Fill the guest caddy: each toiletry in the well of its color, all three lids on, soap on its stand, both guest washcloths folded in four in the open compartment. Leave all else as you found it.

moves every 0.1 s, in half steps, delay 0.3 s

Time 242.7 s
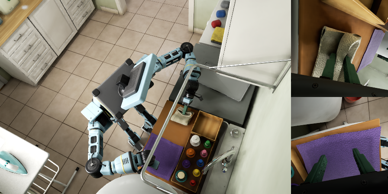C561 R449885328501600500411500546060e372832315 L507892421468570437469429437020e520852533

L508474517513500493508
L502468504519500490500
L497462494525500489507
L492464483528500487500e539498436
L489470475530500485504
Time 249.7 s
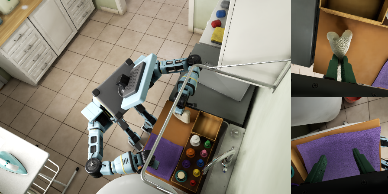C561 R449884328501600500411501546060e372832315 L503868413503600506455506411009e530825481

L500486498
hold
L500500500498500500500
hold
hold
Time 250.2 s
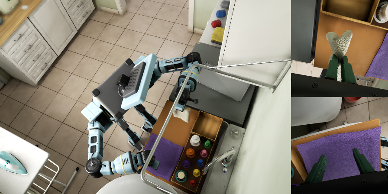C561 R449885328501600500411500546060e372832315 L504858413499600501455500411009e529822483

hold
hold
hold
hold
hold
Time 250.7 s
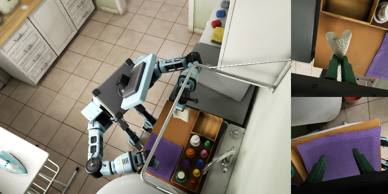C561 R449885328501600500411500546060e372832315 L504858413500600500455500411009e529822483

hold
hold
hold
hold
hold
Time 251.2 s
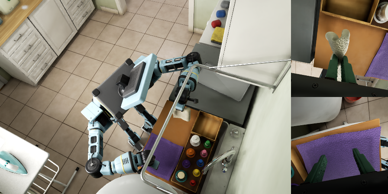C561 R449885328501600500411500546060e372832315 L504858413500600500455500411009e529822483

hold
hold
hold
hold
hold
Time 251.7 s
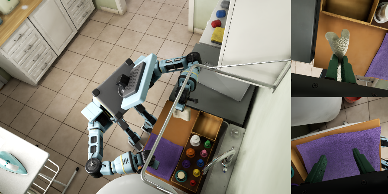C561 R449885328501600500411500546060e372832315 L504858413500600500455500411009e529822483

hold
hold
hold
hold
hold
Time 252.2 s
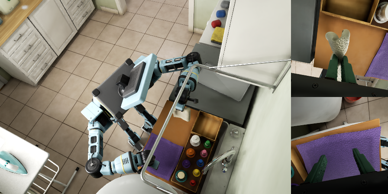C561 R449885328501600500411500546060e372832315 L504858413500600500455500411009e529822483

hold
hold
hold
hold
hold
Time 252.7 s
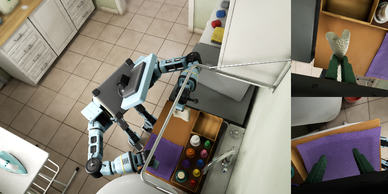C561 R449885328501600500411500546060e372832315 L504858413500600500455500411009e529822483

hold
hold
hold
hold
hold
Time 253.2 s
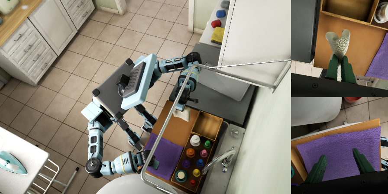C561 R449885328501600500411500546060e372832315 L504858413500600500455500411009e529822483

hold
hold
hold
hold
hold
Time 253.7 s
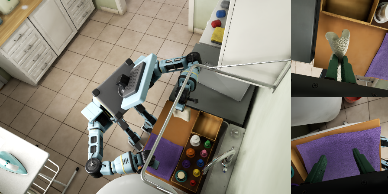C561 R449885328501600500411500546060e372832315 L504858413500600500455500411009e529822483

hold
hold
hold
hold
hold
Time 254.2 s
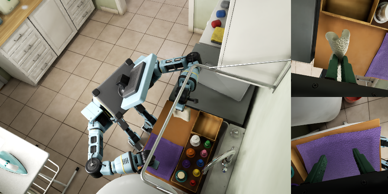C561 R449885328501600500411500546060e372832315 L504858413500600500455500411009e529822483

hold
hold
hold
hold
hold
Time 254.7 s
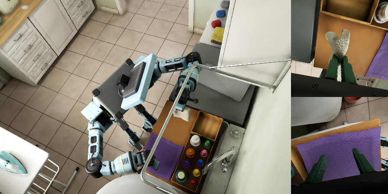C561 R449885328501600500411500546060e372832315 L504858413500600500455500411009e529822483

hold
hold
hold
hold
hold
hold
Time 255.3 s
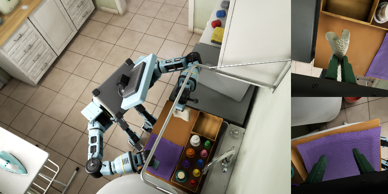C561 R449885328501600500411500546060e372832315 L504858413500600500455500411009e529822483

L512500503
L525500507
L543500511
L556498517
L572498522
L584500526
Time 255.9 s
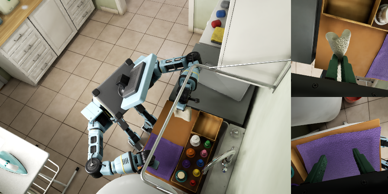C561 R449885328501600500411500546060e372832315 L506858413500600500455500411009e530823484

L594500527
L598498527e501508528
L596502523e500504518
L591508516502500498500e499502508
L584516508507500495500e499496488
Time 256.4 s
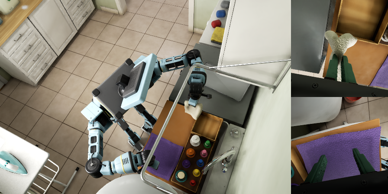C561 R449885328501600500411500546060e372832315 L527858419499600500455499411009e531827493

L573520496513500491500e497484472
L554528484517500490500
L537530472517500490500
L518530466515500490500
L502524466515500490500e494490447
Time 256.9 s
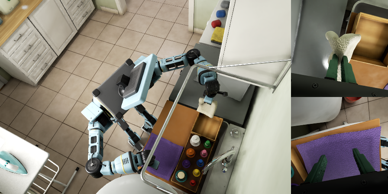C561 R449884328501600500411500546060e372832315 L551861423501600505455505411009e530826492

L490520465515500492500e488478448
L484516464513500493500
L482520464513500493500
L482520464511500493500
L482522466
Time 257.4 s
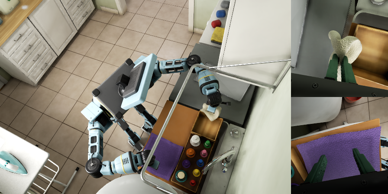C561 R449884328501600500411501546060e372832315 L555868415510598520456522413009e529824477

L482522466500500500500
L482524466498500502500
L484524468498500502500
L487520472
L488516479498500500500
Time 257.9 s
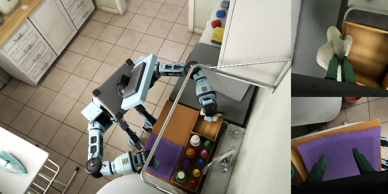C561 R449885328501600500411500546060e372832315 L551873406513595527457530415009e527825466

L493510489
hold
hold
hold
hold
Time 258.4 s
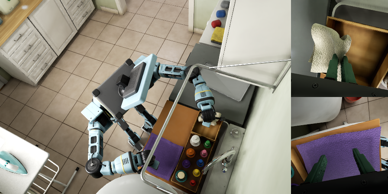C561 R449885328501600500411500546060e372832315 L547879398512596525457528414009e526828460

hold
L502498500
hold
hold
hold
L497508494498500502500
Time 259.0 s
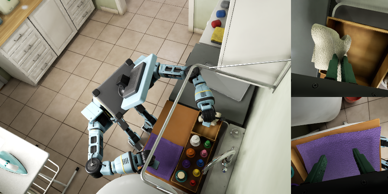C561 R449885328501600500411500546060e372832315 L547879398512596525457527414009e526828460

L492518485496500502500
L488524479494500503500
L487526474494500503500e497510488
L489528477494500503500e497508488
L489526477492500503500
L490526481491500505500
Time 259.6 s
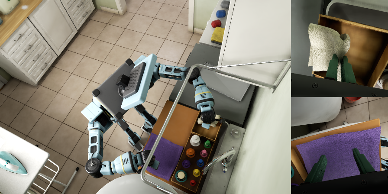C561 R449885328501600500411500546060e372832315 L545883395510597521457523413009e526830459

L492522483491500505500
L494520485492500503500
L493518487492500503500
L493518489491500505500
L495514491491500505500
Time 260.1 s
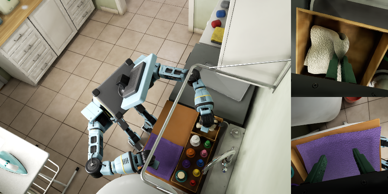C561 R449885328500600500411500546060e372832315 L543889389507599515456516412009e526833457

L499508494
hold
hold
L498502500
hold
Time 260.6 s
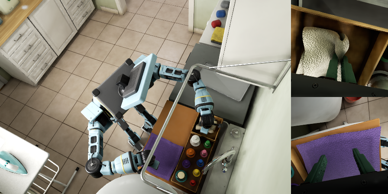C561 R449885328501600500411500546060e372832315 L542893387504600509456510411009e526836458

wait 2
L498500496500500500510
L497500492500500500518
L495498489498500502500
L497494492496500502500
L497486494496500502500
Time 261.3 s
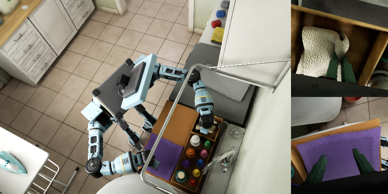C561 R449885328501600500411500546060e372832315 L541893387504599509456510411012e526836458

L498474496496500502500
L498464498496500502500
L496456500496500504504
Re500502500 L494448501496500504500e499472510
L492442503494500503508
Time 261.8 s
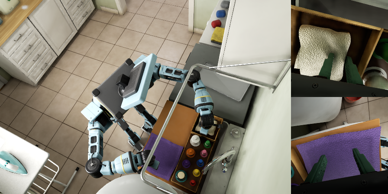C561 R449885328501600500411500546060e372832315 L540891385503600507456508411027e526835457

L483436510494500503500
L478434518496500504511
L473440525
L473452529498500500505
L477466524
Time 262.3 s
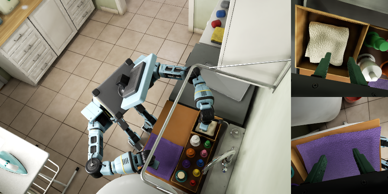C561 R449885328501600500411500546060e372832315 L538875386500600501456501410039e526828461

L484480516e500484516
L493490509
hold
hold
hold
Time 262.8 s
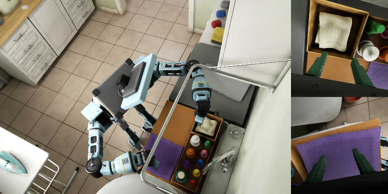C561 R449885328501600500411500546060e372832315 L532863392500600499456499410055e527823468

hold
hold
L500500498
hold
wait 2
L494502499500504500500
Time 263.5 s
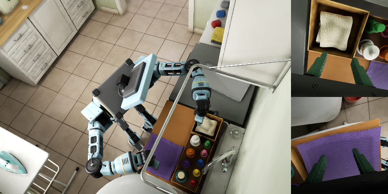C561 R449885328501600500411500546060e372832315 L532863392500600500456500410055e527822468

L486502496500510500500
L480502496500516500500
L474502495500520500500
L466504494500526500500
L460504493500530500503
L458504493502534500500
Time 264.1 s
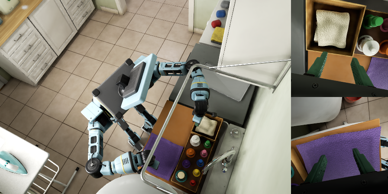C561 R449885328501600500411500546060e372832315 L529863391500600500449500414055e527822467

L457504493502534500500
L455504491500534500500
L455506491500536500500e495496489
L457506491500536500500
L457506489500534502503
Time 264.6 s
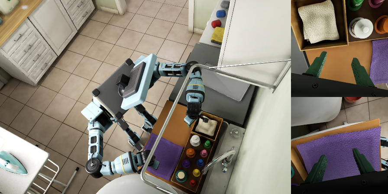C561 R449885328501600500411500546060e372832315 L517864389500600500425500434058e526823465

L457510487500534502500
L457512487500536500500
L457512485500536500500
L456514483500534500500
L456518483500534500500
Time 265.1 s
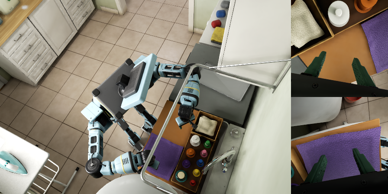C561 R449885328501600500411500546060e372832315 L505866386500600500407500463061e525824461

L456520481500536500500
L456520479500534500500e487504472
L456522477500534500500
L456522477500536500500
L459522475500536500500
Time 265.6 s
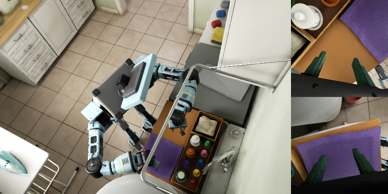C561 R449885328500600500411500546060e372832315 L493871382500600500400500496061e522826453

L461522475500534500500
L460524477500534500500
L460526479498534500500
R500504500 L462530478498530500500
R500520500 L463544476500520500500e479518469
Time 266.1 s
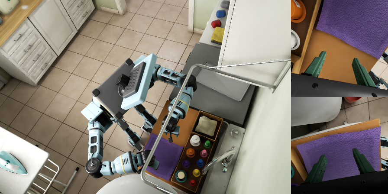C561 R449885328501600500411500546060e372832315 L482877375500600501404500529061e518829444

R500538500 L465556474e478524467
R500540500e502514496 L472554479e483522476
R498534500500500502500 L483544488e490524485
R502528500 L493534493e495520491
R500536500 L498538500e500518498
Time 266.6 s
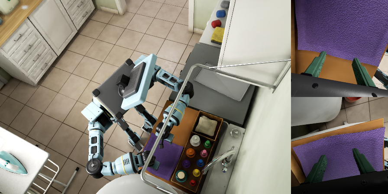C561 R449890328500600500411500546060e372834315 L472889369500600500411500546061e512834435

R500530500 L500530498e500514498
R500524500 L500524500
R498516500 L500514502
L500504502500500500497
hold
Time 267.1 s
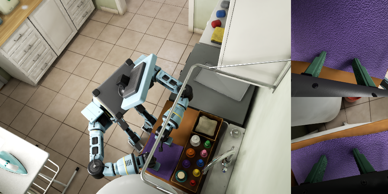C561 R449898328500600500411500546060e373838314 L470898367500600500411500546061e511839432

hold
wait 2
R500508500500500500494 L500504500500500500494
hold
R498506500500500500494 L502504500500500500494
hold
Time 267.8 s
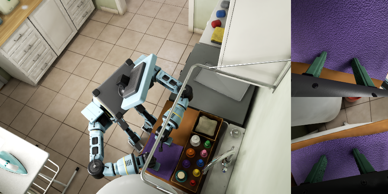C561 R449899328500600500411500546058e373839314 L470899367500600500411500546054e511840433

R500508498500500502494 L502504500502500500494
hold
R500506498502500500494 L502506500500500500494
hold
R500508500500502500494 L502504500500500500494
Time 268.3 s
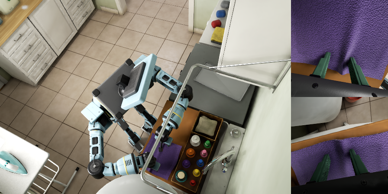C561 R449899328500600499411500545044e373838314 L470899367500600500411500546042e511841433

hold
R498506500500500500494 L502504500502500500494
hold
R500508498500500502494 L502506498500500500494
hold
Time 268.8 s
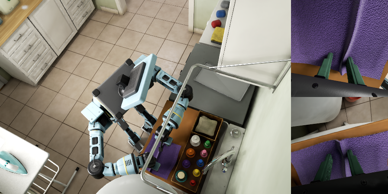C561 R449899328501600500411501546029e373839314 L470899367499600499411500546026e511841433

R500506498502500500494 L502504500500500498494
hold
R500508498500500500494 L504506498500500500494
hold
R500508498500500502495 L504504498500498500497
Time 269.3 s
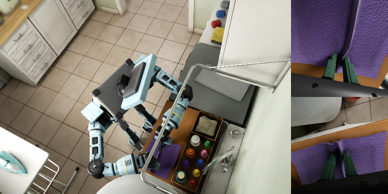C561 R449899328500600500411500546019e373839314 L470899367500600500411500546016e511841433

hold
R500508498500500500496 L506506499500500498497
hold
hold
R500508498500502500497
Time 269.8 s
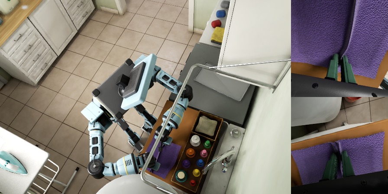C561 R449899328500600500411500546010e373839314 L469899368499600500411499546006e511841433

L506506497502498500497
L506506497502498500504
R500508498502500502500 L506504499500500498504
hold
hold
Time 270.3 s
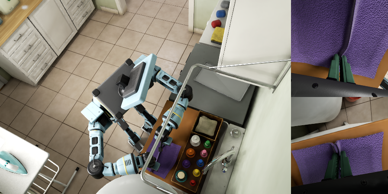C561 R449899328501600500411501546006e372839314 L469899367499600500411499546004e511841432

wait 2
R500498498 L506494499
R500484498 L506482499
R500468496 L504466498
R498456498 L500456500
R496450504e496472502 L494450503
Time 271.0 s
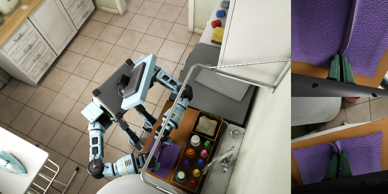C561 R449898328500600500411500546006e373839314 L470898367500600500411500546005e511840432

R491450505 L489450507
R485448508 L483450508
R477450511 L479450512
R472446513 L472446513
R472448515 L470448515
